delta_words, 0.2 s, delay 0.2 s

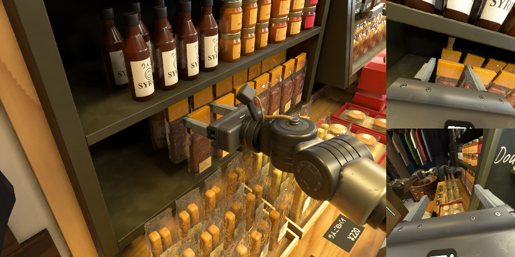R 570 216 871, -75 7 -66, -66 -5 75, 110. L 6 317 529, -70 12 70, 71 0 70, 71. Camera 476, -2 55 83, 100 4 0

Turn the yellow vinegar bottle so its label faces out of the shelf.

R right 0 L right 1 up 5
